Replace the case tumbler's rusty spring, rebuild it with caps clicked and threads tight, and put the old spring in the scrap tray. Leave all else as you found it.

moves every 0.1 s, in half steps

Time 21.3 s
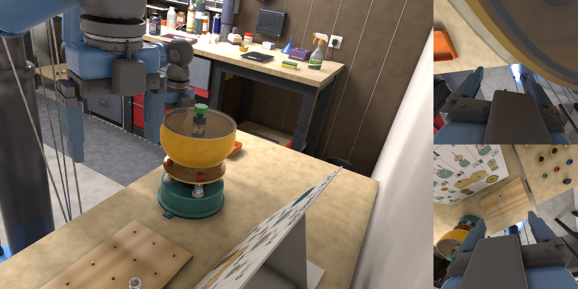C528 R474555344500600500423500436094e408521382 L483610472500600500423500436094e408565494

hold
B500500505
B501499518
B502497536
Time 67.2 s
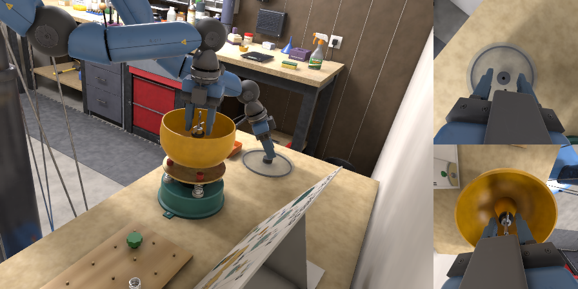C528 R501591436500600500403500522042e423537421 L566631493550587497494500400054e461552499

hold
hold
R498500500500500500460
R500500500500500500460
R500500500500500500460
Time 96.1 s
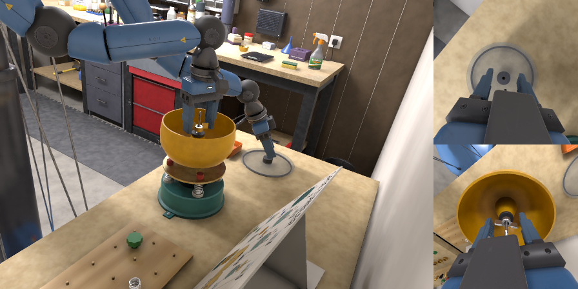C528 R501589436500600500585500553058e423537422 L566631493550587497494500400054e461552499

R500498500500610500500
R500500500500608500500
R498500500500608500500
R498498500500610500500
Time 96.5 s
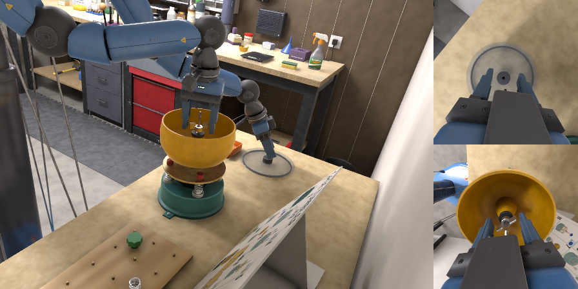C528 R501589436500600500596500473058e423537422 L566631493550587497494500400054e461552499

R500498500500610500500
R500500500500608500500
R500500502500608500500
R500500502500610500500
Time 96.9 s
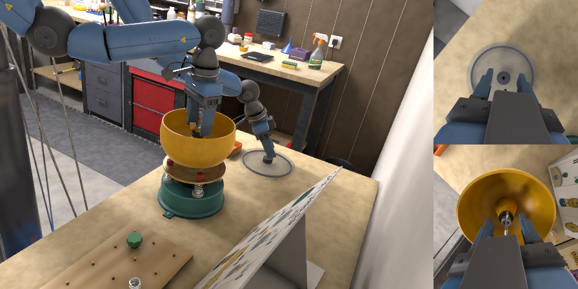C528 R501589436500600500544500410058e423537422 L566631493550587497494500400054e461552499

R500500500500610500500
R498500500500610500500
R498498500500608500500
R500498500500608500500
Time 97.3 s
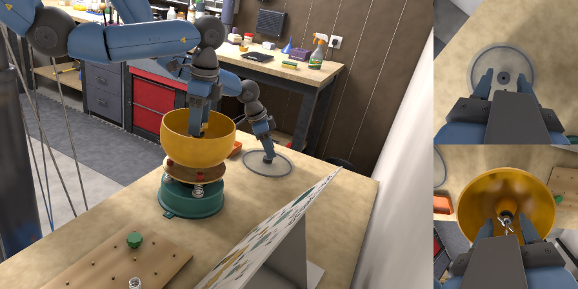C528 R501589436500600500473500404058e422537422 L566631493550587497494500400054e461552499

R500500500500608500500
R500500500500610500500
R500500500500610500500
R500498500500608500500
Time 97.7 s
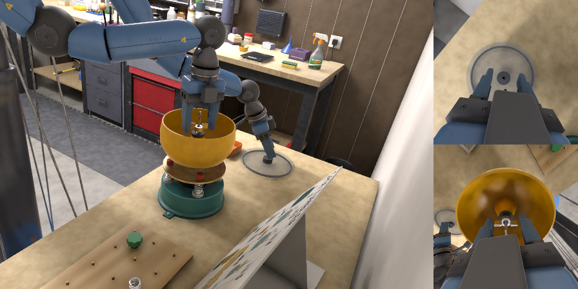C528 R501589436500600500406500465058e423537422 L566631493550587497494500400054e461552499

R498498500500608500500
R498498500500608498500
R500500500500610500500
R500500500500610500500
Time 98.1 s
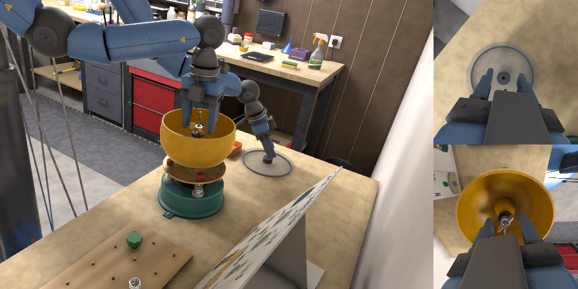C528 R501589436500600500407500537058e423537422 L566631493550587497494500400054e461552499

R500500500500608500500
R498500500500600500460
R500500500500562500460
R500500500500522500460
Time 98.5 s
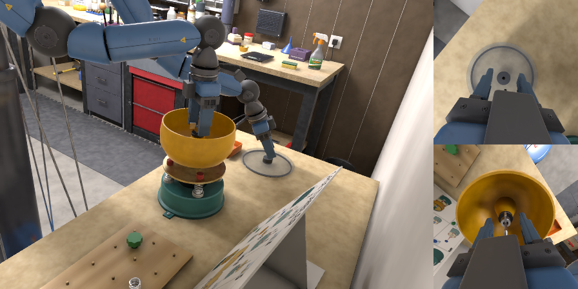C528 R501589436500600500458500591058e423537421 L566631493550587497494500400054e461552499

hold
R498498500500500500460
R498498500500500500460
hold
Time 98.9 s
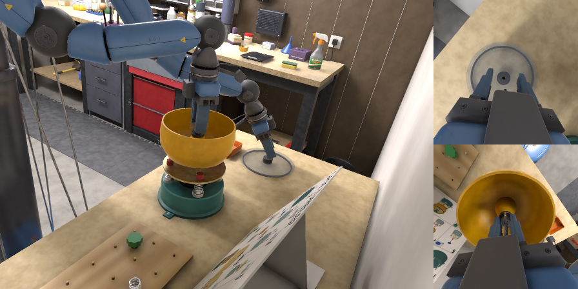C528 R501589436500600500462500593021e422537421 L566631493550587497494500400054e461552499

R500500502
hold
hold
R500500502500452500500
R500500502500406500500
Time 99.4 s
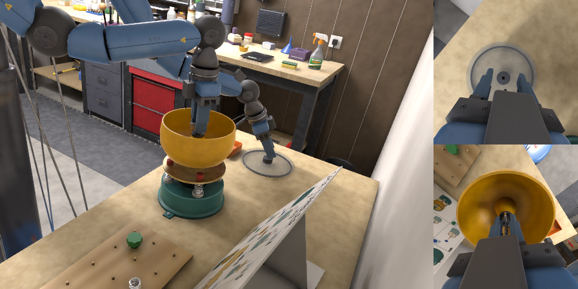C528 R501589436500600500458500591020e423537422 L566631493550587497494500400054e461552499

R500500502500392500500
R500500502500392500500
R500500502500390500500
R500500502500390500500
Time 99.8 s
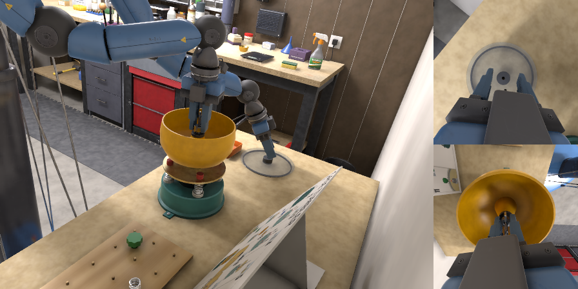C528 R501589436500600500402500521020e423537422 L566631493550587497494500400054e461552499

R498500502500390500500
R498500502500390500500
R497500504500390500500
R497500504500390500500
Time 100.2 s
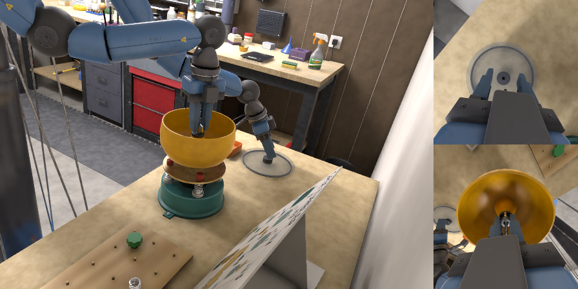C528 R501589436500600500419500441020e423537422 L566631493550587497494500400054e461552499

R497500504500390500500
R498500502500390500500
R498500502500390500500
R498500502500390500500
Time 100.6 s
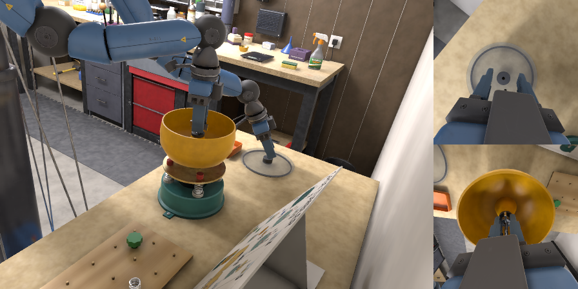C528 R501589436500600500479500402020e423537422 L566631493550587497494500400054e461552499

R498500502500390500500
R498500502500390500500
R498500502500390502500
R498500502500390502500
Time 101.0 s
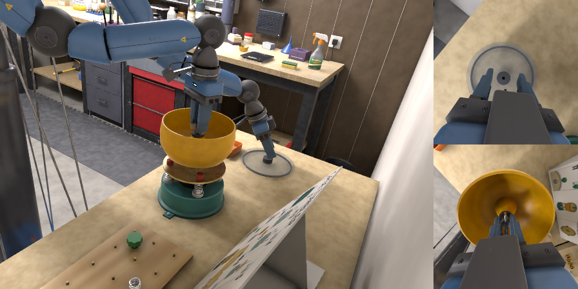C528 R501589436500600500567500426020e423537422 L566631493550587497494500400054e461552499

R498500502500390500500
R498500502500392500500
R498500500500392500500
R498500500500398500500
